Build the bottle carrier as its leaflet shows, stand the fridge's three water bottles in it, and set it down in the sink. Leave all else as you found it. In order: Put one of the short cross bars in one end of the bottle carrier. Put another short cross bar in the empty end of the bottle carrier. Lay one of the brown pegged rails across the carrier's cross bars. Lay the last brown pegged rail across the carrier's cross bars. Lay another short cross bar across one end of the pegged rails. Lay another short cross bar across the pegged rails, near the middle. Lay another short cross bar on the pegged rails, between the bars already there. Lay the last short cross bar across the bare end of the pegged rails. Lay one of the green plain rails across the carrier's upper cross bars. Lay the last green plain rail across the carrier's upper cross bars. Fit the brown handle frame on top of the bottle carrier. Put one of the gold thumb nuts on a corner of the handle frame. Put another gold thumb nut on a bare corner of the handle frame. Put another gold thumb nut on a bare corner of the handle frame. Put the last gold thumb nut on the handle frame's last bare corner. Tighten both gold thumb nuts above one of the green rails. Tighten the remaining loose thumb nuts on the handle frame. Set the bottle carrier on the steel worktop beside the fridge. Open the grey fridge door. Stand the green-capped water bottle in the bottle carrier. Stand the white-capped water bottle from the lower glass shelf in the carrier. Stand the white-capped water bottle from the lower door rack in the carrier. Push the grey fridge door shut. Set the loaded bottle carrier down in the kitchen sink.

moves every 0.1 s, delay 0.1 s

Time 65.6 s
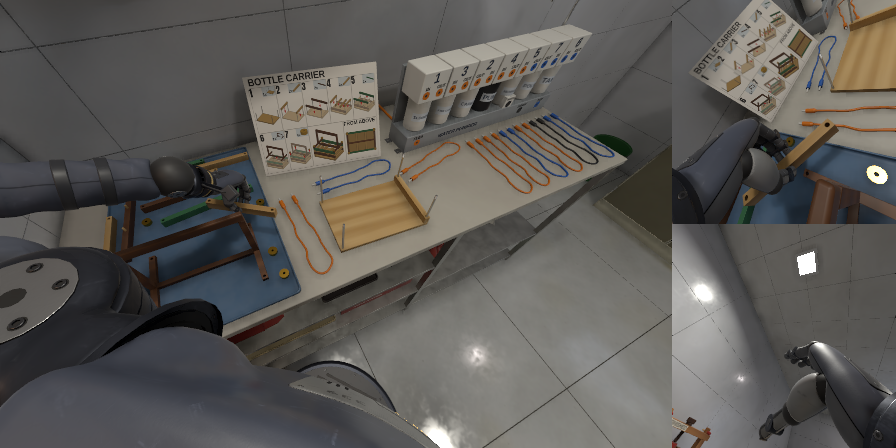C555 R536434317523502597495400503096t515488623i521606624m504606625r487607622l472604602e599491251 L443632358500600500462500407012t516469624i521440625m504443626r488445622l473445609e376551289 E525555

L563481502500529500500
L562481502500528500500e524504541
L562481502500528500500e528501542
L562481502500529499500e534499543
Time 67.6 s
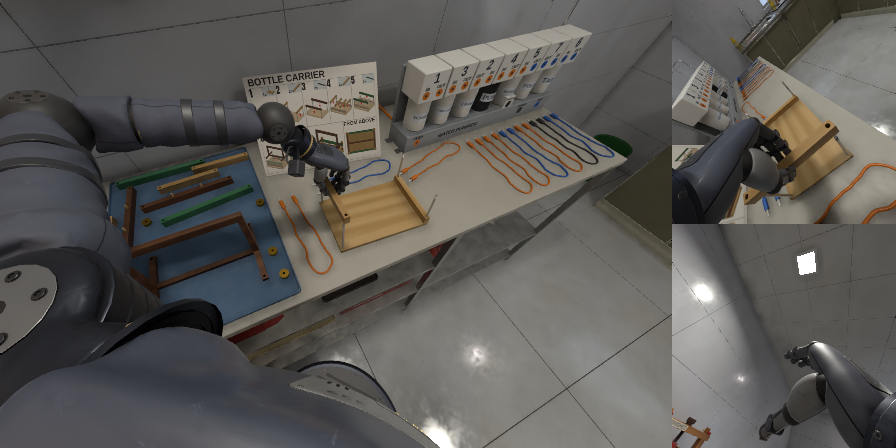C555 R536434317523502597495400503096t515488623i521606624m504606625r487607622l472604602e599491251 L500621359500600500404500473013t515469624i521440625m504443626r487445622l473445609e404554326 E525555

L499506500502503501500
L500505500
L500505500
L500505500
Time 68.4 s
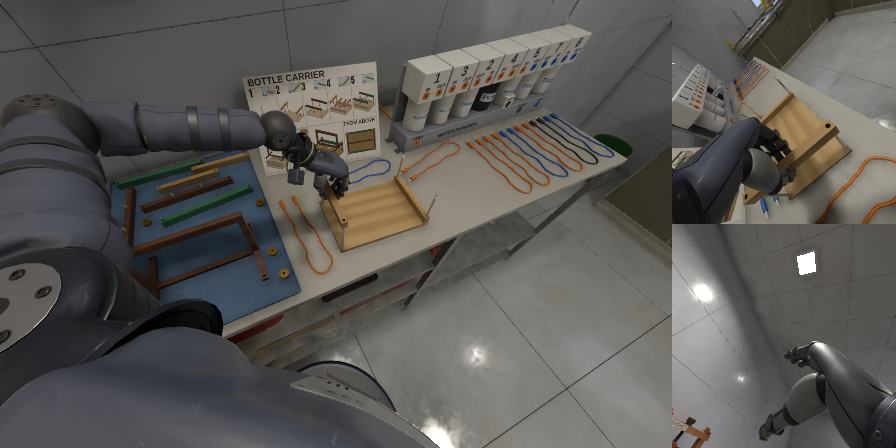C555 R536434317523502597495400503096t515488623i521606624m504606625r487607622l472604602e599491251 L499625359499600502403499477013t515469624i521440625m504443626r487445622l473445609e405556326 E525555

hold
hold
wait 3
L500507500
L500516500
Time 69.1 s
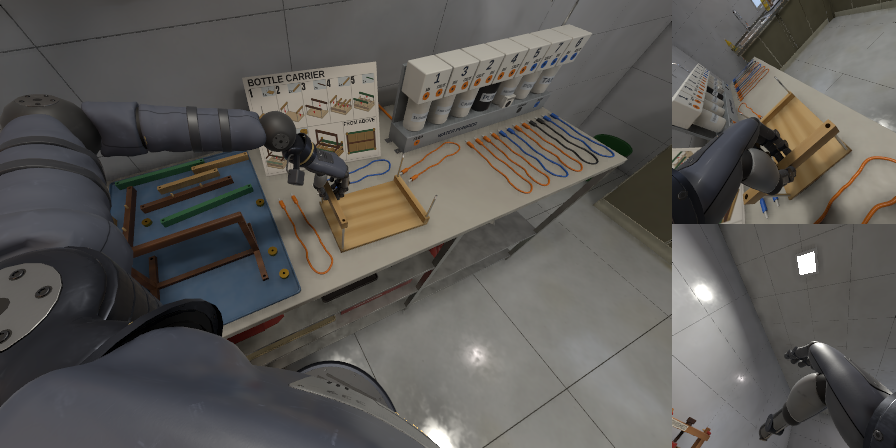C555 R536434317523502597495400503096t515488623i521606624m504606625r487607622l472604602e599491251 L499625359499600502403499477013t515469624i521440625m504443626r487445622l473445609e405556326 E525555

L500528499
L500536500
L500540500
L500539500e511513505
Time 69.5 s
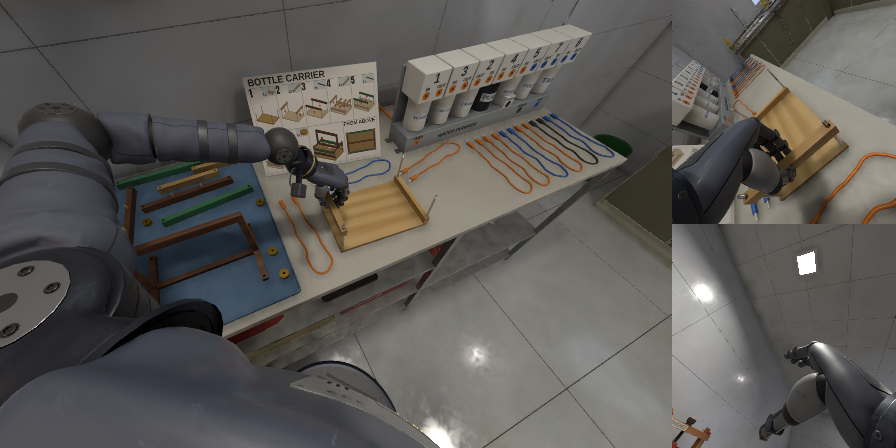C555 R536434317523502597495400503096t515488623i521606624m504606625r487607622l472604602e599491251 L499636359499600502403499477013t515469624i521440625m504443626r487445622l473445609e407560327 E525555

L499533499
L500524500
L500516500
L500510500t500494499
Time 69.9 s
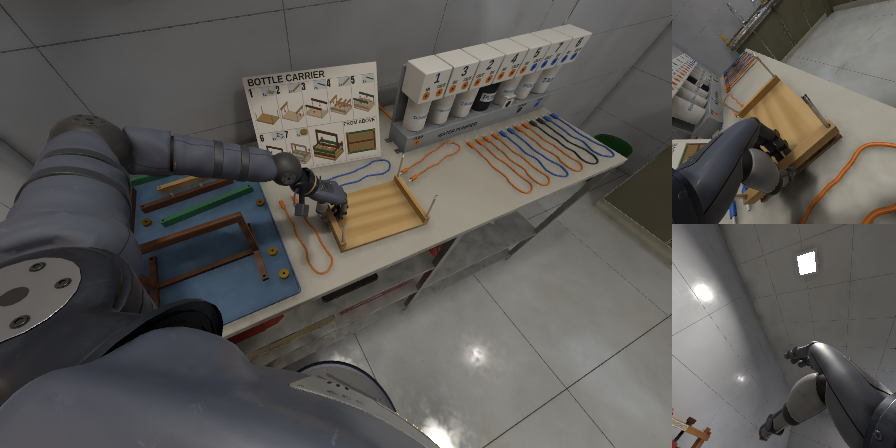C555 R536434317523502597495400503096t515488623i521606624m504606625r487607622l472604602e599491251 L499650359499600502403499477013t515469624i521440625m504443626r487445622l473445609e411565329 E525555

hold
L500501500
hold
hold
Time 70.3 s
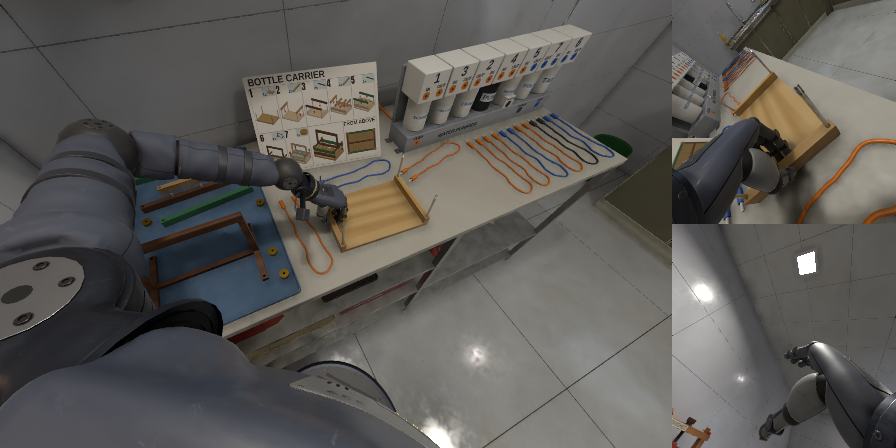C555 R536434317523502597495400503096t515488623i521606624m504606625r487607622l472604602e599491251 L499653359499600502403499477013t515469624i521440625m504443626r487445622l473445609e411566329 E525555

Lt500497500i500501500m500501500
Lt500501500i500501500m500501500r500501500
Lt500501500i500499500m500498500r500498500l500498500
Lt500503500i500497500m500497500r500497500l500497500
Lt500503500i500495500m500495500r500495500l500495500
Lt500507500i500492500m500489500r500488500l500493500
Lt500505500i500493500r500491499l500488500
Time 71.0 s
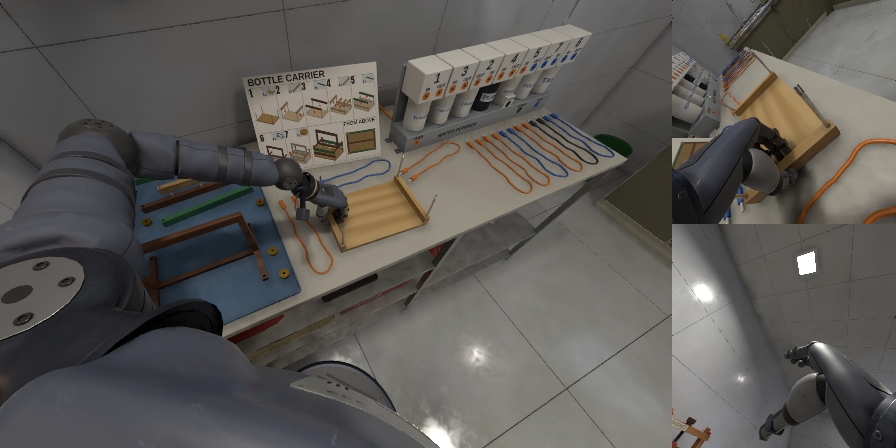C555 R536434317523502597495400503096t515488623i521606624m504606625r487607622l472604602e599491251 L499653359499600502403499477021t515473625i521436625m504438626r487441622l473441609e411566329 E525555

Lr500491500l499488500
Lm500498499l500492500
Lt500499500
Lt500499500
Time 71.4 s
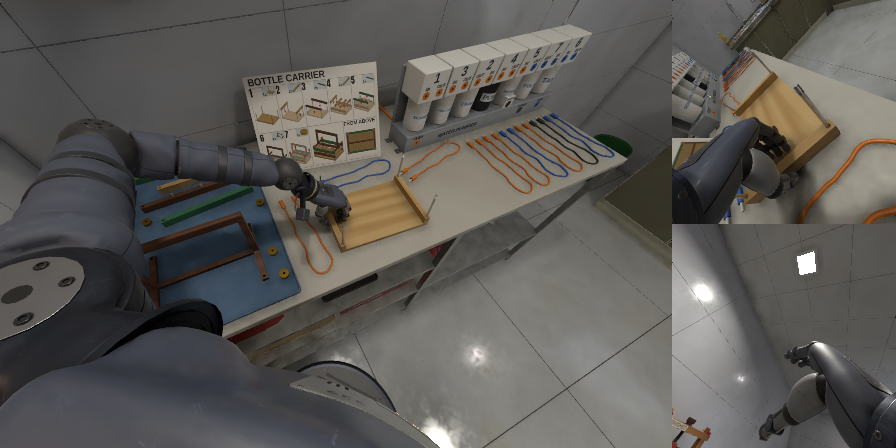C555 R536434317523502597495400503096t515488623i521606624m504606625r487607622l472604602e599491251 L499653359499600502403499477031t515477625i521430625m504430625r487430622l473428609e411566329 E525555

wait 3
L500495500
L500486500
L492474500500497500500
L478463499500491500500
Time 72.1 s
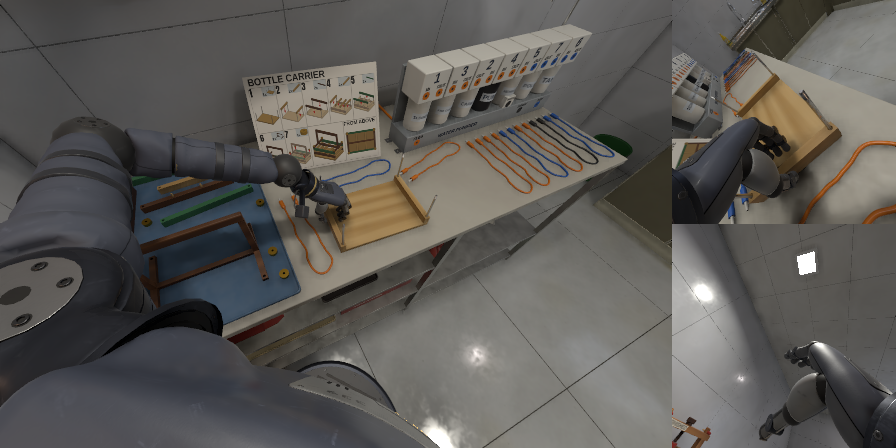C555 R536434317523502597495400503096t515488623i521606624m504606625r487607622l472604602e599491251 L499649359499600502403499476031t515476625i521430625m504430625r487430622l473428609e411565328 E525555

L461468498500483500500
L446485497500476500500
L437500497500472500500
L434505497499471499500
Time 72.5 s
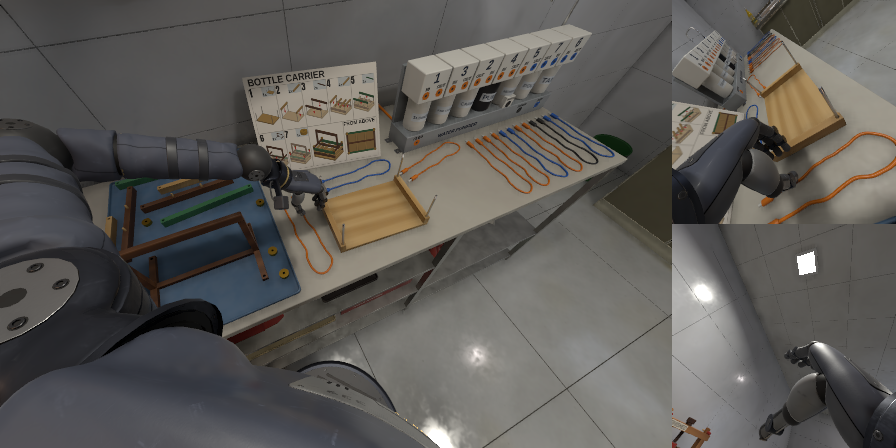C555 R536434317522502597495400503096t515488623i521606624m504606625r487607622l472604602e599491251 L481639359498600502413500451031t515476625i521430625m504430625r487429622l473428609e396559318 E525555

L435505500499471499500
L437505503500471500500
L437504508500472500500
L437504512500472500500
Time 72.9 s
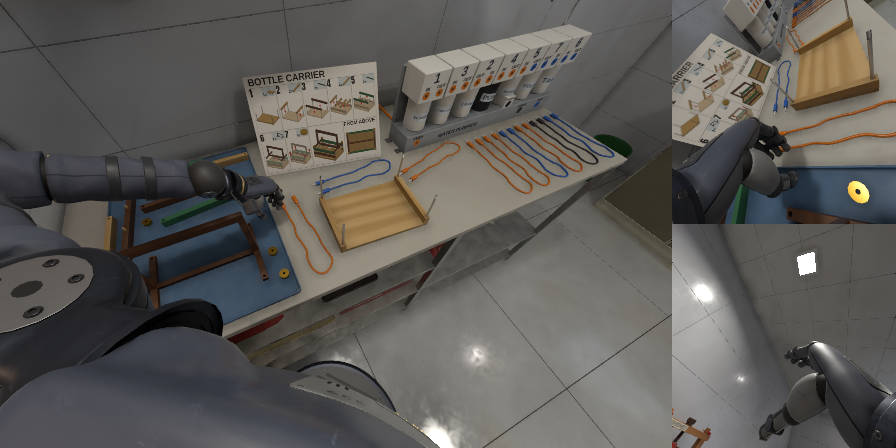C555 R536434317522502597495400503096t515488623i521606624m504606625r487607622l472604602e599491251 L453641359499600501441500419031t515476625i521430625m504430625r487429622l473428609e382555301 E525555

L437505517500473500500
L438505521500474500500
L440504525500474499500
L442503528500475499500
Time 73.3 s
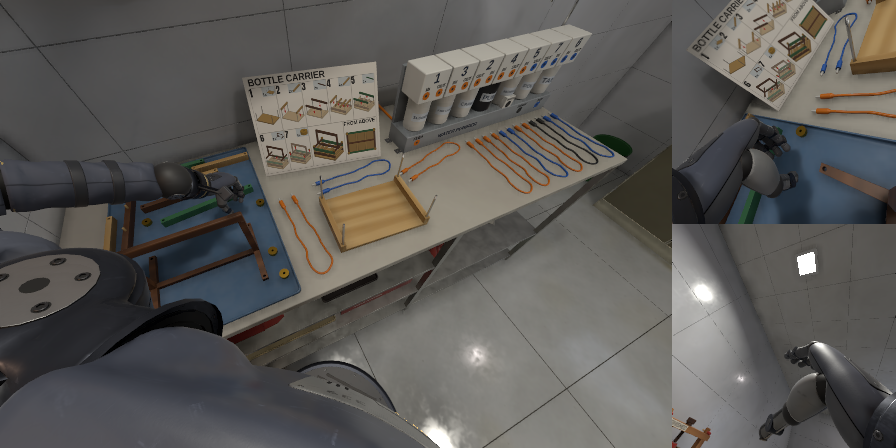C555 R536434317522502597495400503096t515488623i521606624m504606625r487607622l472604602e599491251 L427643367499600501477500403031t515476625i521430625m504430625r487429622l473428609e377551292 E525555

L443504530500476500500
L443504531500476500500
L444503531500476500500
L446503530500477500500
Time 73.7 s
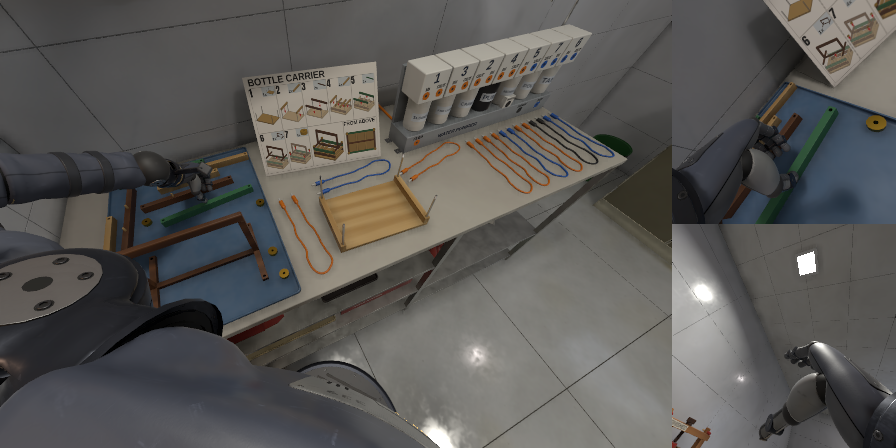C555 R536434317522502597495400503096t515488623i521606624m504606625r487607622l472604602e599491251 L402644379500600500513500401031t515476625i521430625m504430625r487429622l473428609e378551293 E525555

L454503525500480501500
L468502518500486501500
L482501511500492500500
hold
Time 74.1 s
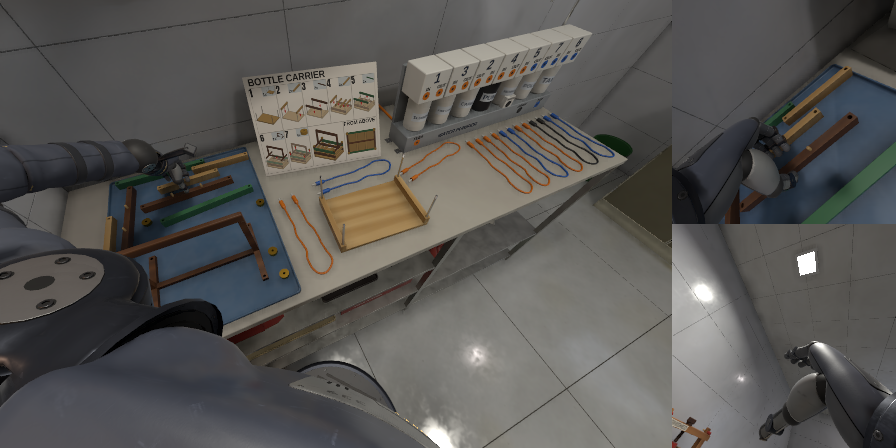C555 R536434317523502597495400503096t515488623i521606624m504606625r487607622l472604602e599491251 L385646388500600500538500407031t515476625i521430625m504430625r487429622l473428609e381554298 E525555

hold
hold
hold
hold
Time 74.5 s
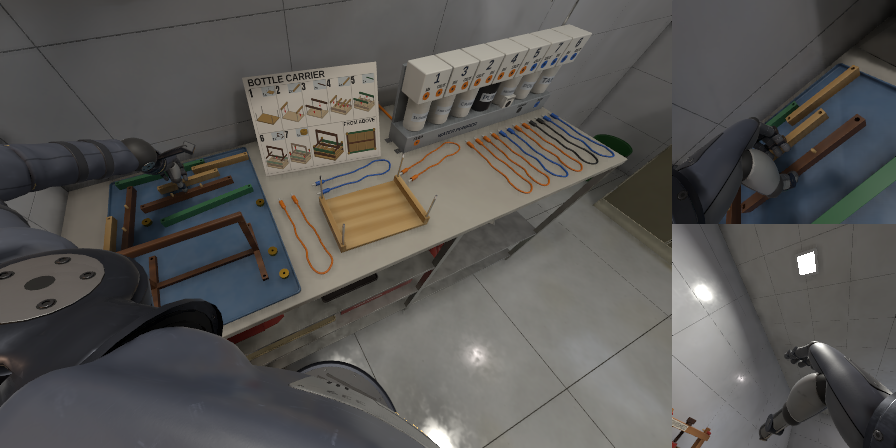C555 R536434317523502597495400503096t515488623i521606624m504606625r487607622l472604602e599491251 L384646389500600500539500408031t515476625i521430625m504430625r487429622l473428609e381555299 E525555

hold
L500499500
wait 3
L499507500
L499513500500499501500
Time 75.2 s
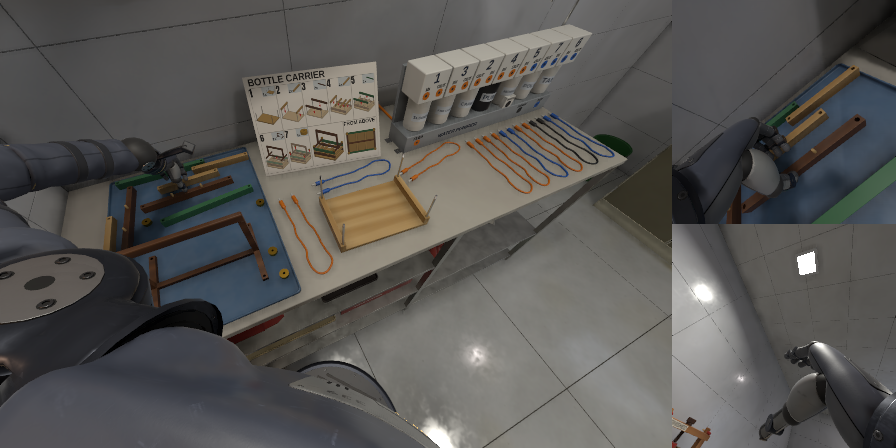C555 R536434317523502597495400503096t515488623i521606624m504606625r487607622l472604602e599491251 L384645389500600500539500408031t515476625i521430625m504430625r487429622l473428609e381554299 E525555

L500518500
L500519500
L500518500
L500514500
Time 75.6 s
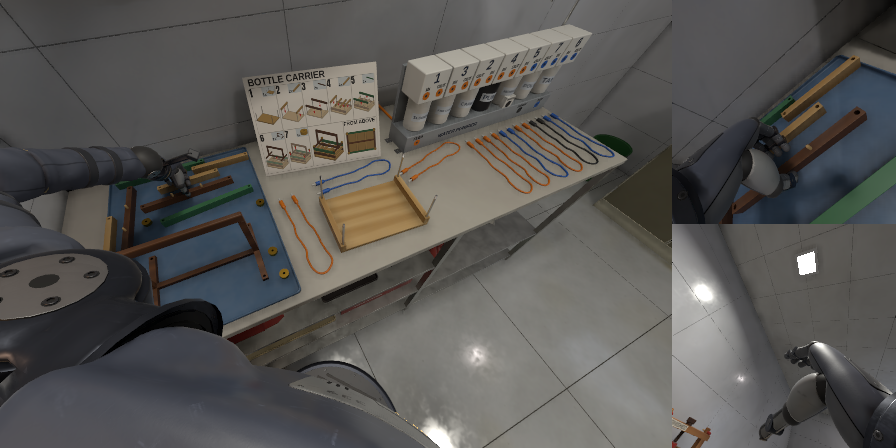C555 R536434317523502597495400503096t515488623i521606624m504606625r487607622l472604602e599491251 L384652389499600500539500408031t515476625i521430625m504430625r487429622l473428609e383557302 E525555

L500508499
hold
L500500500
hold
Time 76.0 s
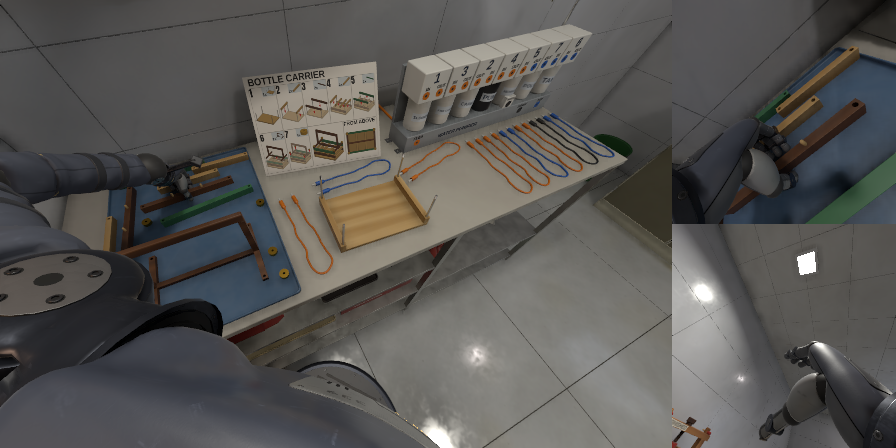C555 R536434317523502597495400503096t515488623i521606624m504606625r487607622l472604602e599491251 L383656389499600500540500408031t515476625i521430625m504430625r487429622l473428609e384559304 E525555

Lt500495500i500504500m500504500r500505500l500504500
Lt500494500i500505500r500506500l500505500
Lt500494500i500505500m500505500r500506500l500505500
Lt500495500i500505500m500505500r500506500l500505500
Lt500495500i500505500m500505500r500506500l500505500
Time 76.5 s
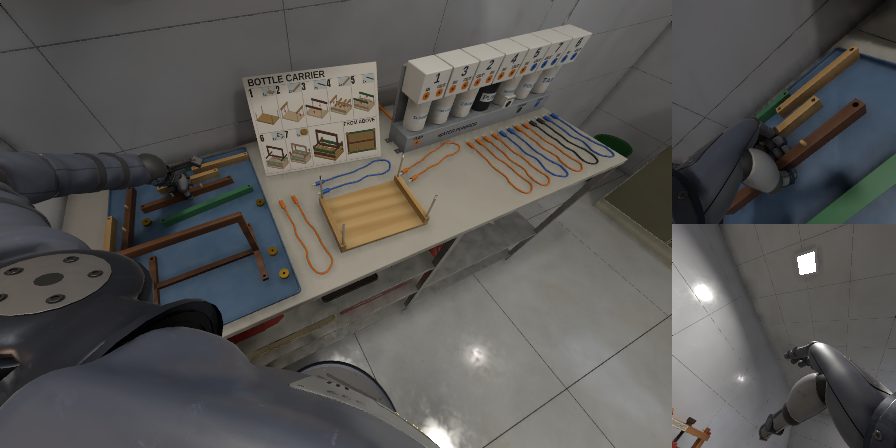C555 R536434317523502597495400503096t515488623i521606624m504606625r487607622l472604602e599491251 L383656389499600500540500408021t515471625i521435625m504434625r487435622l473432609e384559304 E525555

Lt500495500i500505500m500505500r500506499l500505500
Lt500499500m500505500r500506499l500505500
Li500500499m500505500r500506500l500505500
Lt500497499i500502499m501500500r501500500l500505500
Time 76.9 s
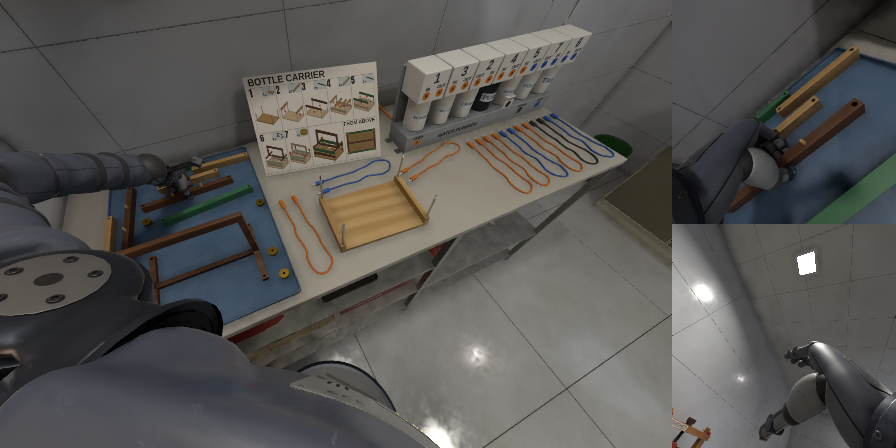C555 R536434317523502597495400503096t515488623i521606624m504606625r487607622l472604602e599491251 L384656389499600500539500408013t515468625i521439626m503440625r487442622l473439609e384559304 E525555

Lt500491498i499504499m501499500r501501500
Lt500489497i499505499m500500499r500502499l500502500
Lt500491498r500501499
Lr500502499
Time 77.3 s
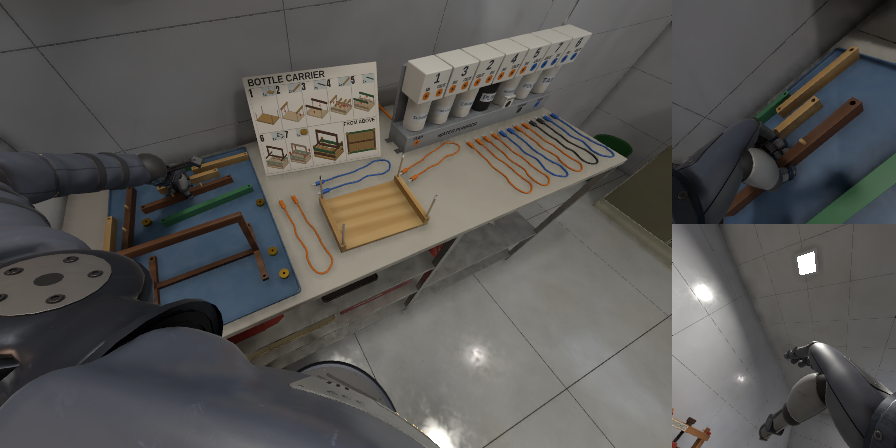C555 R536434317523502597495400503096t515488623i521606624m504606625r487607622l472604602e599491251 L384656389499600500539500408012t515467625i521439626m504440625r487443622l473444609e384559304 E525555

Li500505499
Lr500501500
hold
hold
hold
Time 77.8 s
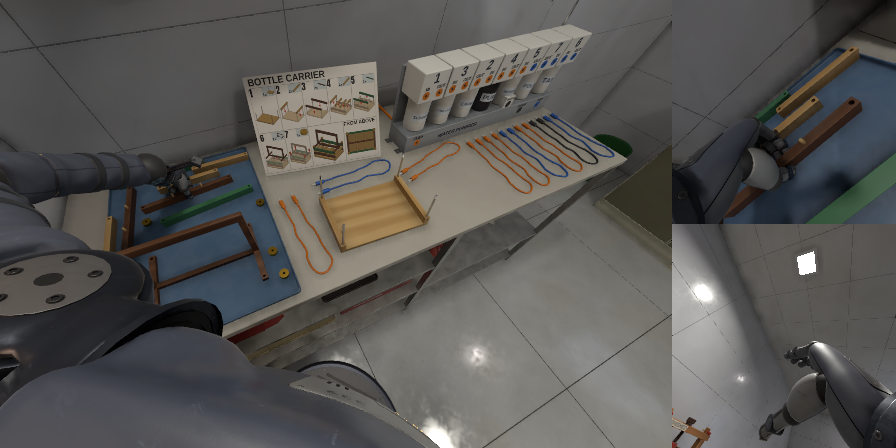C555 R536434317523502597495400503096t515488623i521606624m504606625r487607622l472604602e599491251 L384656389499600500539500408012t515467625i521439626m504440625r487443622l473444609e384559304 E525555

L500501501
hold
hold
hold
L500491500
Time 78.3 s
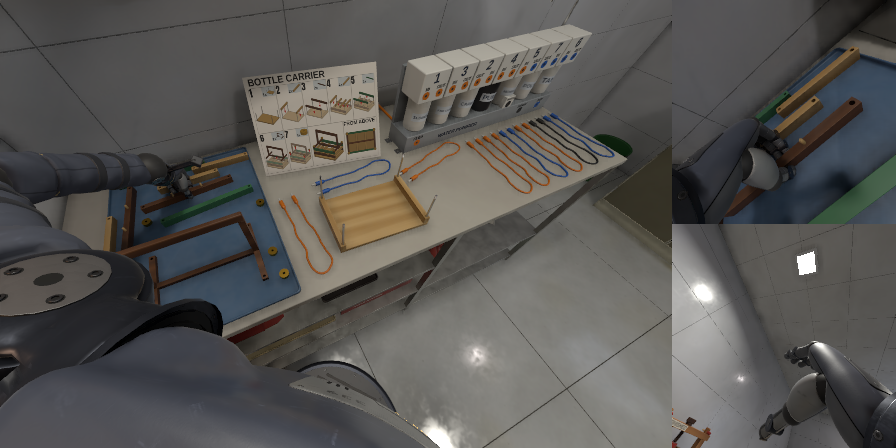C555 R536434317523502597495400503096t515488623i521606624m504606625r487607622l472604602e599491251 L383656389499600500540500408012t515467625i521440626m504440625r487443622l473444609e384559304 E525555

L502480499
L510465497
L523457494500501500500
L539463491
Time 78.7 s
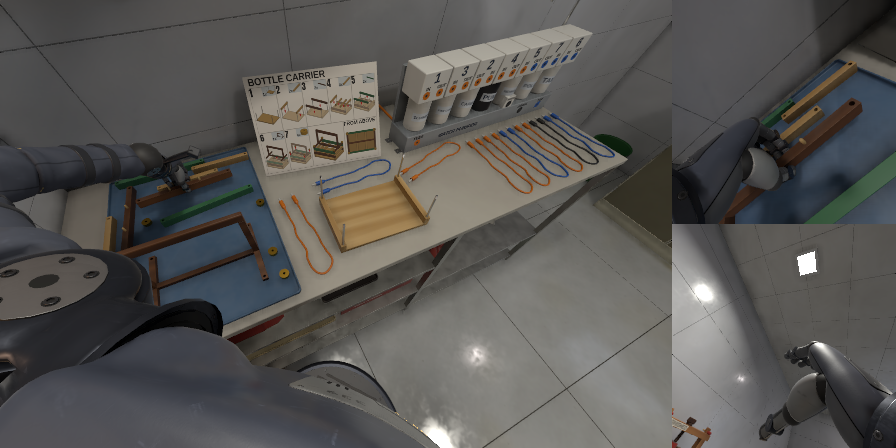C555 R536434317523502597495400503096t515488623i521606624m504606625r487607622l472604602e599491250 L387646388499600500539500408012t515467625i521439626m504440625r487443622l473444609e382556300 E525555

L553475488500502500500
L560484487i500506498r500502499
L561486487500501499500
L561487486500502499500
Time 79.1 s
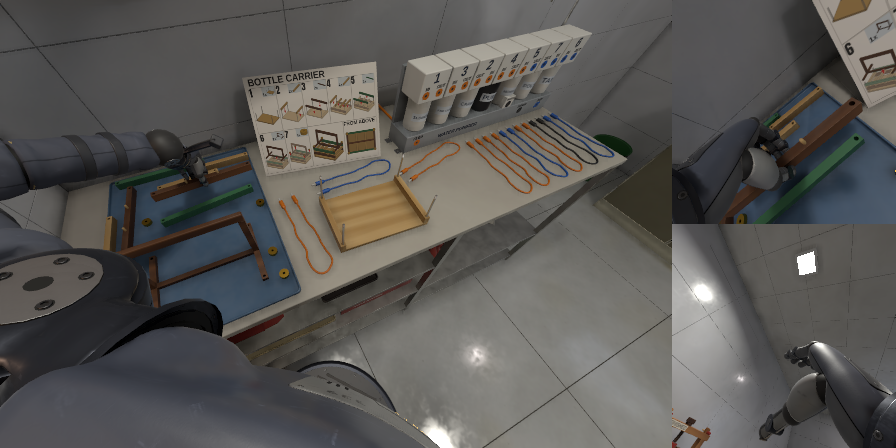C555 R536434317523502597495400503096t515488623i521606624m504606625r487607622l472604602e599491251 L409636384499600500538501407012t515467625i521440626m504440625r487443622l473444609e380553297 E525555

L561487486
L561486488499502500500
L561486491499502500500e517508526
L562487494
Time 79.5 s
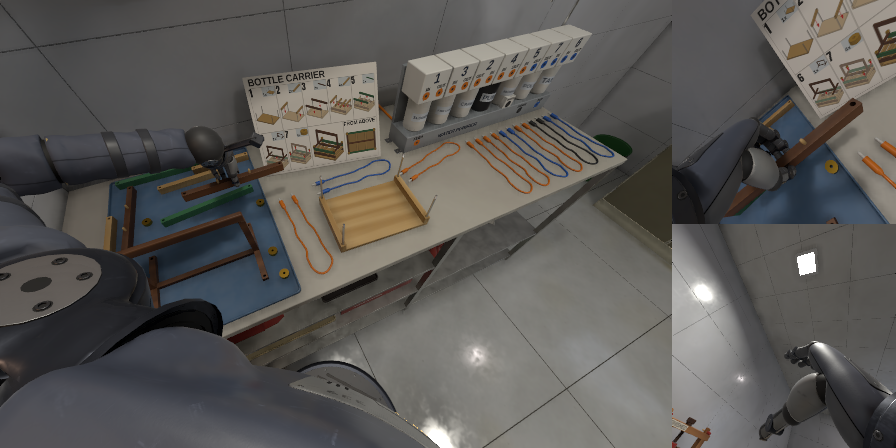C555 R536434317523502597495400503096t515488623i521606624m504606625r487607622l472604602e599491251 L434630378500600500535500406012t515467625i521440626m504440625r487443622l473444609e384556304 E525555

L562487498500502500500
L562487501
L562486504500502500500
L562486507
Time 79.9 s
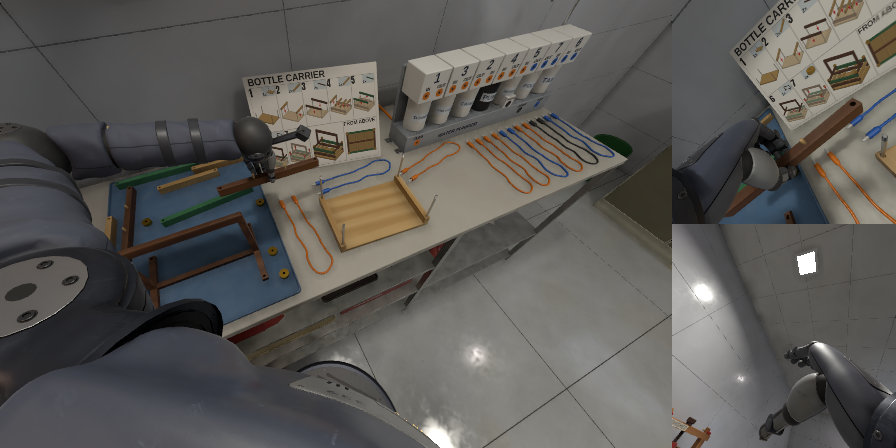C555 R536434317523502597495400503096t515488623i521606624m504606625r487607622l472604602e599491251 L461624378500600500533500406012t515467625i521440626m504440625r487443622l473444609e395560317 E525555

L561487511500502500500e547505533
L561487514e552502531
L560486515500502500500e554501527
L560486516e553500522
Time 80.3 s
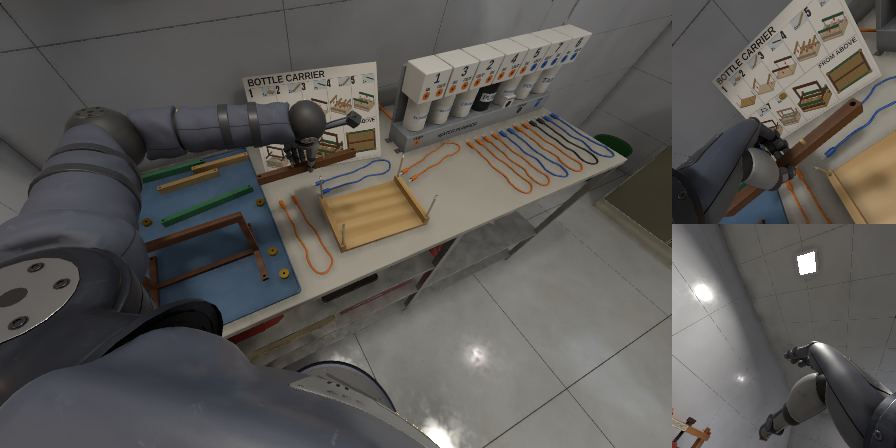C555 R536434317523502597495400503096t515488623i521606624m504606625r487607622l472604602e599491251 L487619383499600500531500405012t515467625i521440626m504440625r487443622l473444609e415563332 E525555

L559487516500502499500t500492498m500500501e555500518
L559488516e557498514
L555492514e554499509
L543505511501501500500m500502499e543502504
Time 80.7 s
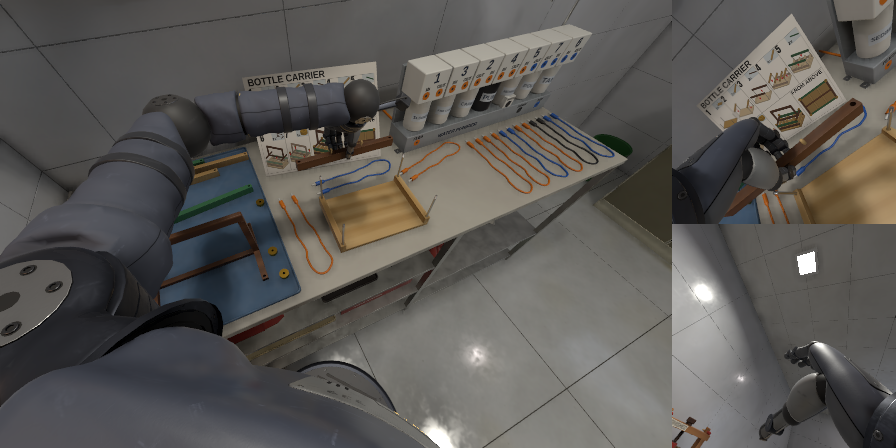C555 R536434317523502597495400503096t515488623i521606624m504606625r487607622l472604602e599491251 L512614390500600499529499404012t515467625i521440626m504440626r487443622l473444609e439563340 E525555

L528519507
L513522504
L503518501
L499510500
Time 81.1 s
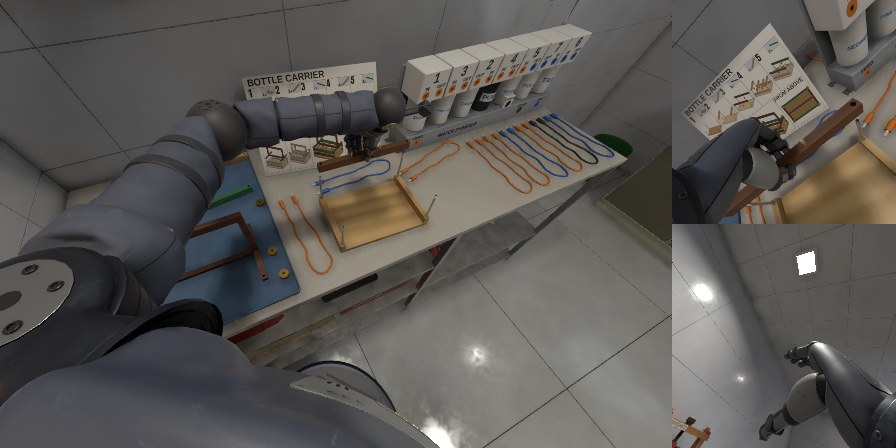C555 R536434317523502597495400503096t515488623i521606624m504606625r487607622l472604602e599491251 L522621393500600500528500404012t515467625i521440626m504441625r487443622l473444609e453565341 E525555

hold
hold
hold
hold
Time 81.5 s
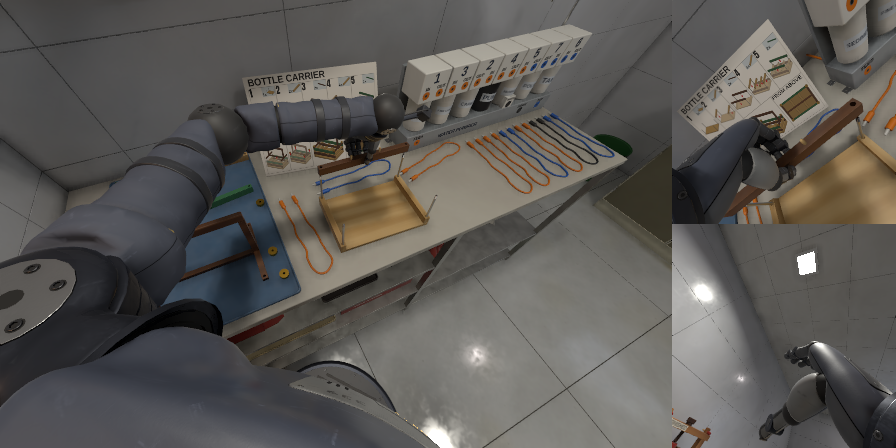C555 R536434317523502597495400503096t515488623i521606624m504606625r487607622l472604602e599491251 L522622393500600500528500404012t515468625i521440626m504441625r487443622l473444609e453567340 E525555

L500500500
hold
hold
L500499500m501500500
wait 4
L500499499
hold
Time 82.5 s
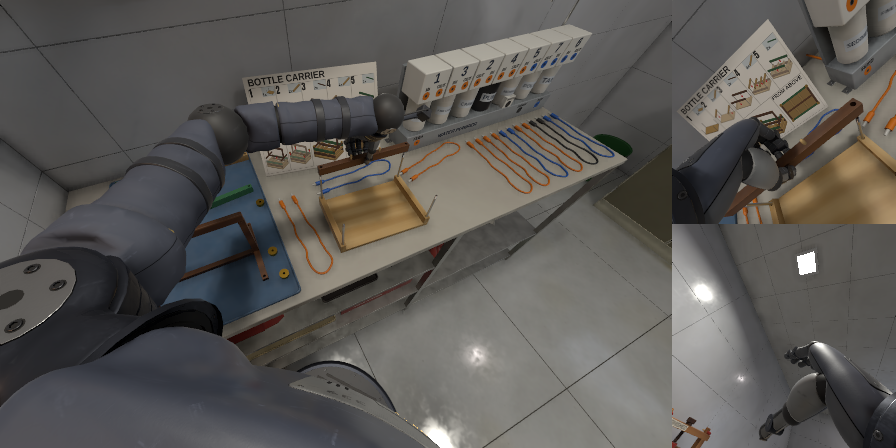C555 R536434317523502597495400503096t515488623i521606624m504606625r487607622l472604602e599491251 L522622393500600500528500404012t515467625i521440626m504440626r487443622l473444609e453567340 E525555

hold
hold
L499502500499502499500
L498504499499503499500
L498505499
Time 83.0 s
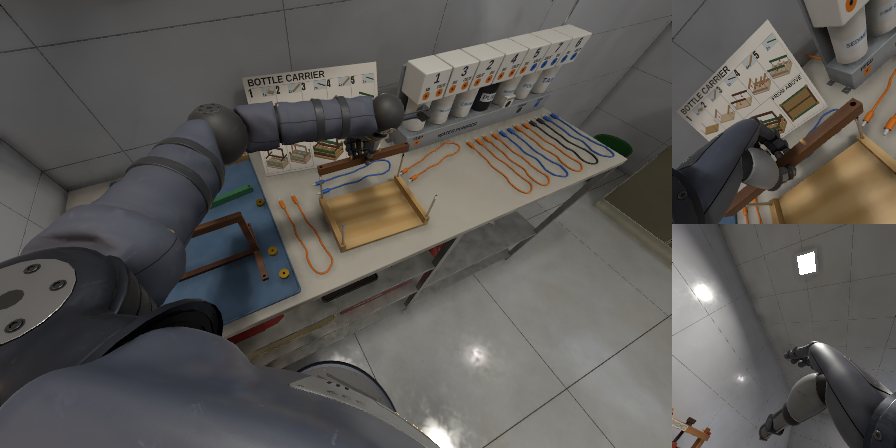C555 R536434317523502597495400503096t515488623i521606624m504606625r487607622l472604602e599491251 L522623393500600500527500404012t515467625i521440626m504440626r487443622l473444609e453567340 E525555

L499505500500501499500
L499505500
L500505500
L500505499
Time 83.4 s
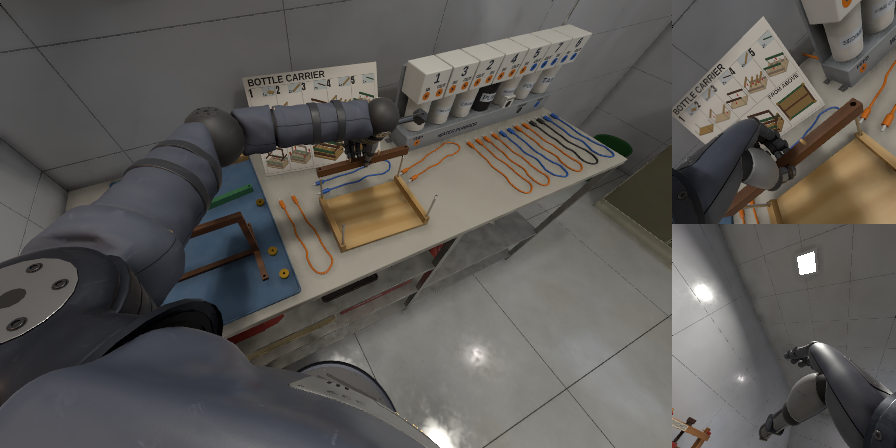C555 R536434317523502597495400503096t515488623i521606624m504606625r487607622l472604602e599491251 L522625392502600499525499403012t515467625i521440626m504440626r487443622l473444609e451568340 E525555

L500505499
hold
hold
hold
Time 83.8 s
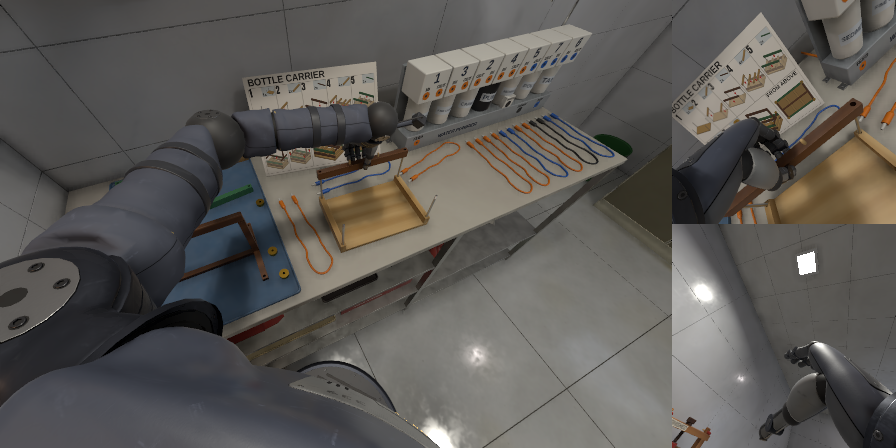C555 R536434317523502597495400503096t515488623i521606624m504606625r487607622l472604602e599491251 L522627392502600499525499403012t515467625i521440626m504440626r487443622l473444609e451569340 E525555

L500508500
L500518500
L500531500
L500539500e506515496
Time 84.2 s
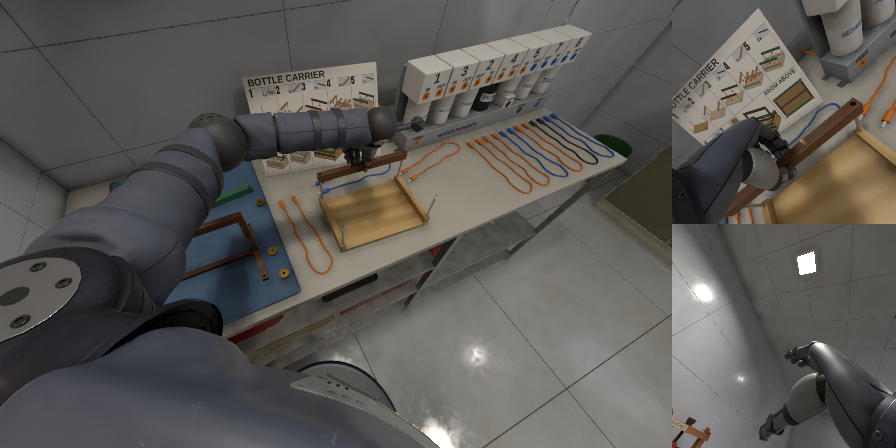C555 R536434317523502597495400503096t515488623i521606624m504606625r487607622l472604602e599491251 L522630392502600499525499403012t515467625i521440626m504440626r487443622l473444609e452571339 E525555

L500537500
L500529500
L500519499
L500511499
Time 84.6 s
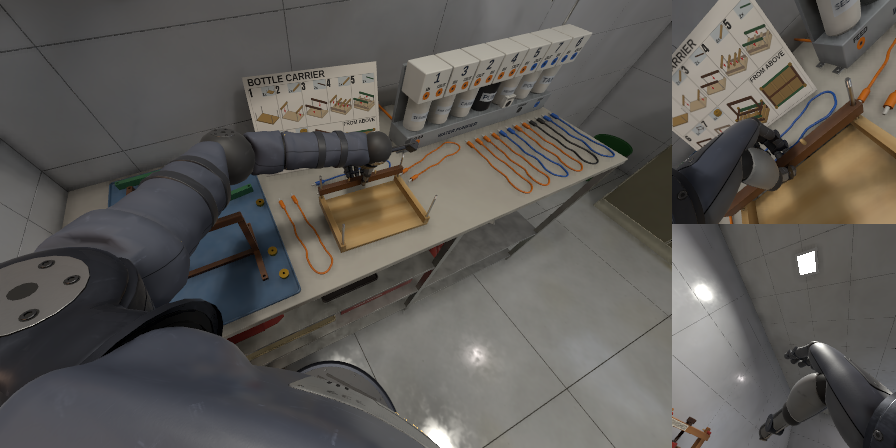C555 R536434317523502597495400503096t515488623i521606624m504606625r487607622l472604602e599491251 L522645392501600499525499403012t515468625i521440626m504440626r487443622l473444609e454577337 E525555

L500505500
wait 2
Lt500494499i500504499
Lt500498500i500501500r500501500
Lt500501500i500499500m500499500r500499500l500499500
Lt500502500i500498500m500497500r500498500l500497500
Lt500503500i500497500m500496500r500496500l500496500
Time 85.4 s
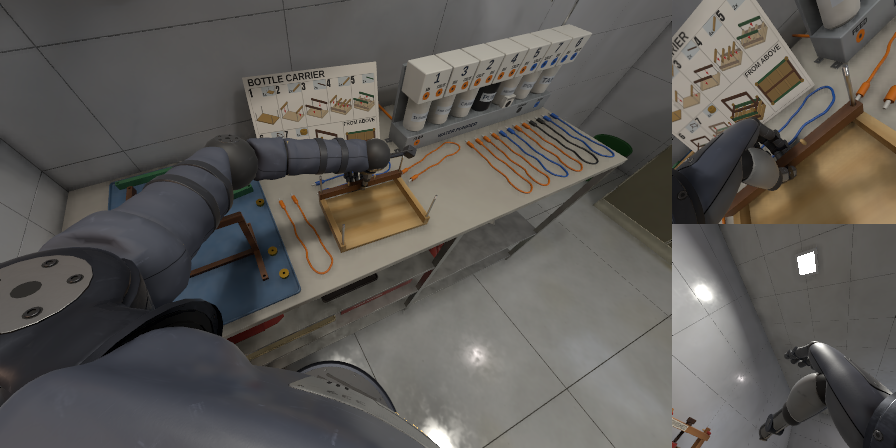C555 R536434317523502597495400503096t515488623i521606624m504606625r487607622l472604602e599491251 L522648392502600499525499403014t515469626i521439626m504440626r487443622l473444609e455579337 E525555

Lt500504500i500496500m500495500r500495500l500495500
Lt500505499i500495500m500495500r500491500l499490500
Ll500492500
Lt500501499l500494500
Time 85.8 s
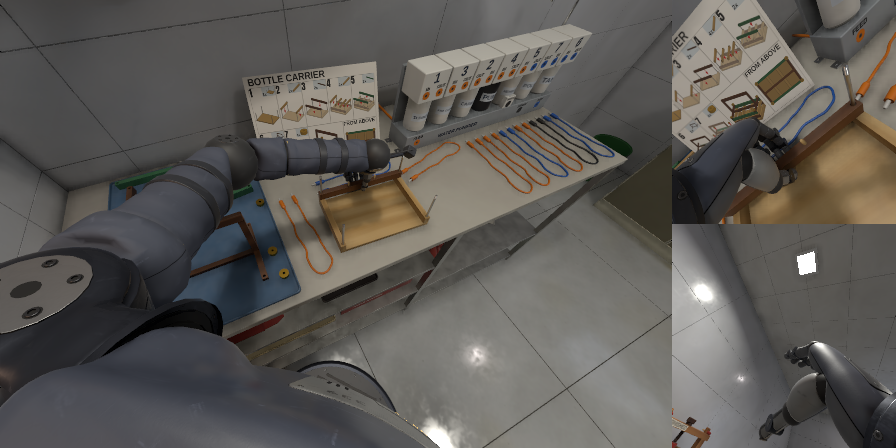C555 R536434317523502597495400503096t515488623i521606624m504606625r487607622l472604602e599491251 L522648392502600499525499403023t515473625i521435626m504434626r487437622l473437609e455579337 E525555

Lr501499500l500497500
hold
hold
L500498500
L500490500
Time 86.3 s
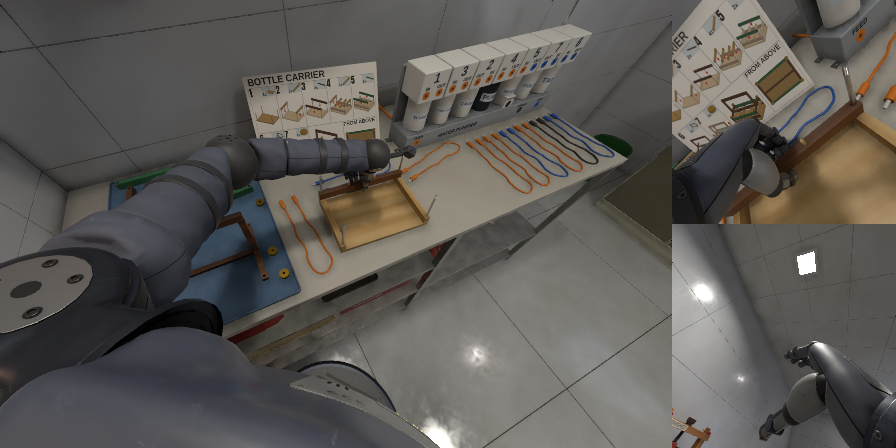C555 R536434317523502597495400503096t515488623i521606624m504606625r487607622l472604602e599491251 L522648392502600499525499403026t515474624i521433626m504433626r488432622l472430609e455579337 E525555

L499479500
L498462500e491481506
L492451499500498500500e486476507
L474455500500493500500e475478505
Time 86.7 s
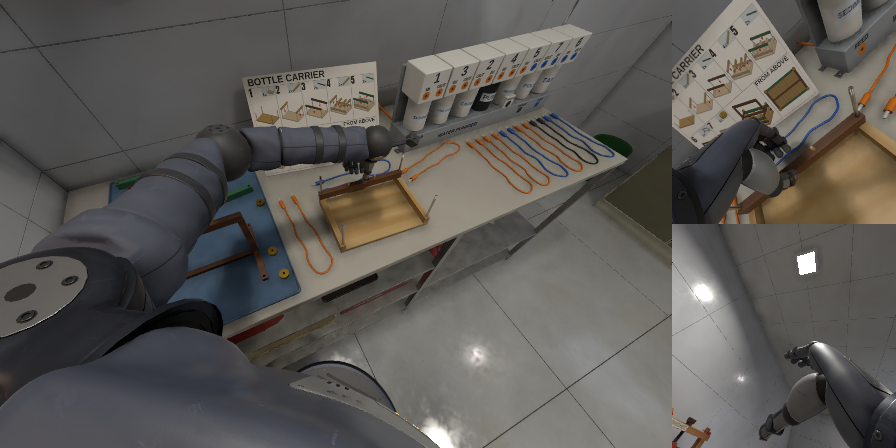C555 R536434317522502597495400503096t515488623i521606624m504606625r487607622l472604602e599491251 L521637392502600500525499403026t515474624i521433626m504433626r488432622l472430609e453575338 E525555

L454469500499488500500e464485501
L441483500499485500500e458491497
L436493500500484501500e456495493
L435498500500484501500e457496490
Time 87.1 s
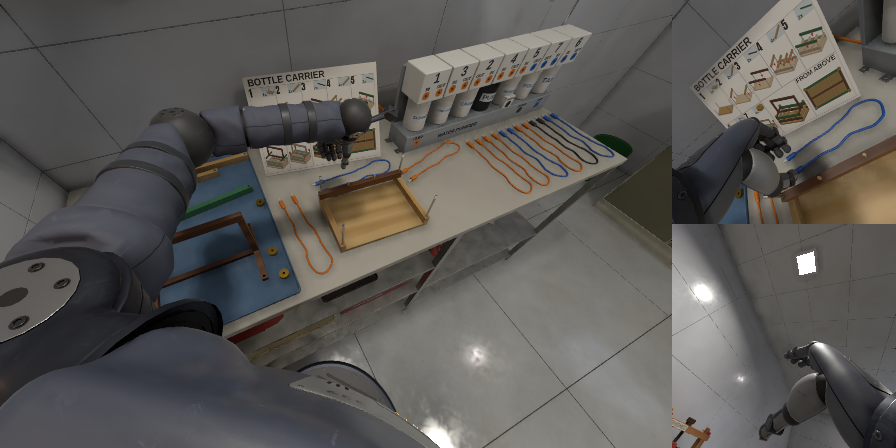C555 R536434317522502597495400503096t515488623i521606624m504606625r487607622l472604602e599491251 L501625392502600500542499409026t515474624i521433626m504433626r488432622l472430609e439568339 E525555

L436498500499484500500e459496488
L436498500499483500500e460495486
R501500499 L436499500500483501500e463495485
L437498500500484501500e464494483
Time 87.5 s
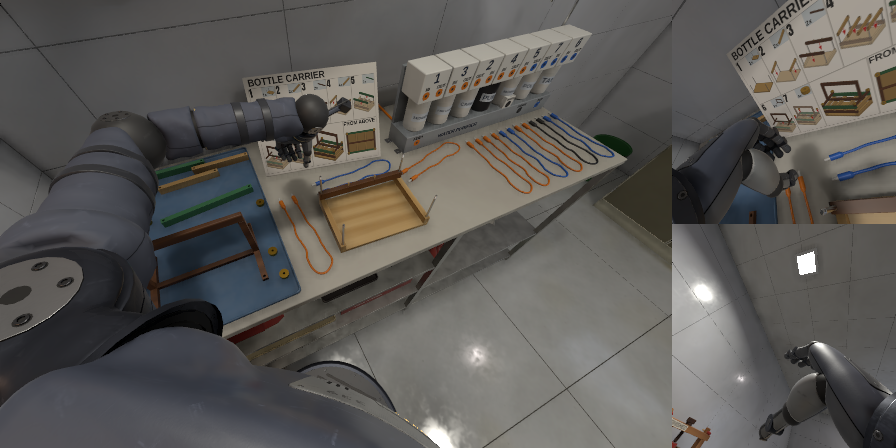C555 R536435317523502597495400503096t515488623i521606624m504606625r487607622l472604602e599491251 L474624392502600500563499422026t515474624i521433626m504433626r488432622l472430609e421566334 E525555

L436499499500484501500e466493482
L435500497500483500500
R500500500 L436502495499483500500
L436504492499483500500
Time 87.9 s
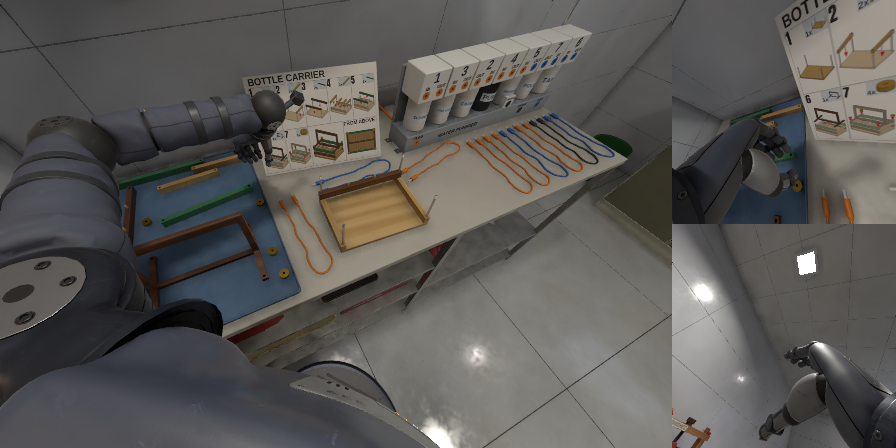C555 R536434317522502597495400503096t515488623i521606624m504606625r487607622l472604602e599491251 L446624391502600500580499440026t515474624i521433626m504433626r488432622l472430609e406563326 E525555

L437506490500483501500
L438508488500484501500
L438510486500484501500
L439512483500484500500
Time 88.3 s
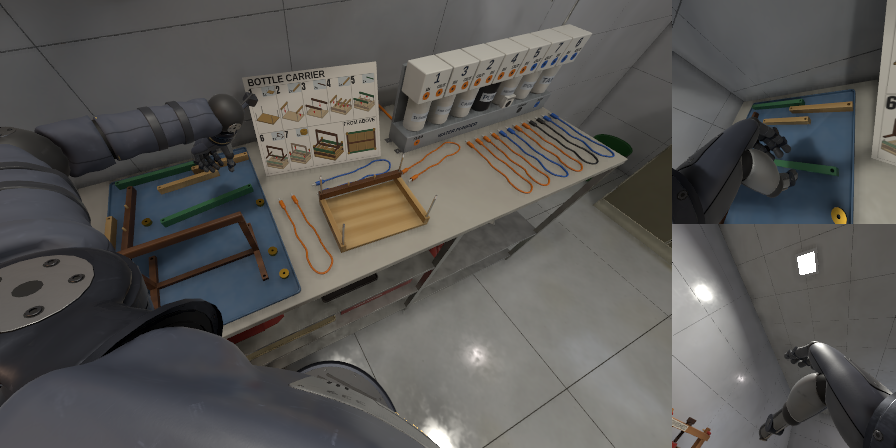C555 R536434317522502597495400503096t515488623i521606624m504606625r487607622l472604602e599491251 L420627387501600500592499461026t515474624i521433626m504433626r488432622l472430609e394561316 E525555

L440513481500484500500
L441514480500484501500
L441515480500484501500
L442515480500484500500
